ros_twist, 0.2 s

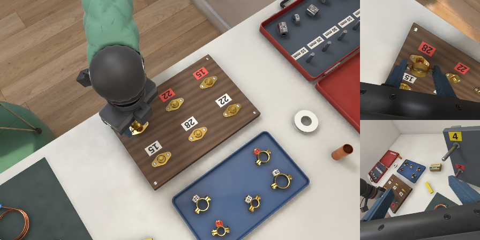R 595 -405 291, 86 11 -49, -5 -95 -31, 110. L 754 -86 60, 0 0 -100, 59 81 0, 52. Camera 860 -331 708, -2 36 -93, 100 3 -1

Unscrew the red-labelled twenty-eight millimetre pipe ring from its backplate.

right_twist: {linear: {x: 0.000, y: 0.000, z: 0.000}, angular: {x: 0.00, y: 0.00, z: 0.00}}
right_gripper: {position: 0.110}
left_twist: {linear: {x: 0.000, y: 0.001, z: 0.000}, angular: {x: 0.00, y: 0.00, z: 0.08}}
left_gripper: {position: 0.044}
